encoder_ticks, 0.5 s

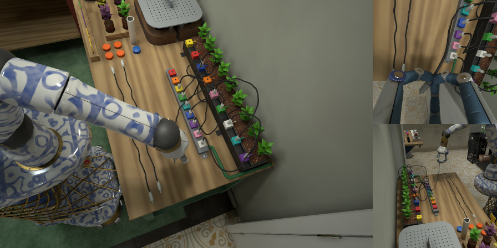R joints 31 20 3 102 16 51 -21, 505 -183 193, 24 13 -96, 93 -32 19, 1, tips 0 -12 132, 1 2 132, -9 5 131. Torso joints 505. Base. Camera 379 -404 929, 23 36 -90, 93 -35 9
2405,2274,2078,3209,2231,2626,1812,1,0,-12,132,1,2,132,-9,5,131,505,0,0,2048

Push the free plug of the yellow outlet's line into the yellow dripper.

2354,2335,2104,2977,2317,2713,1973,18,0,7,116,-24,-14,103,13,-8,108,505,0,0,2048
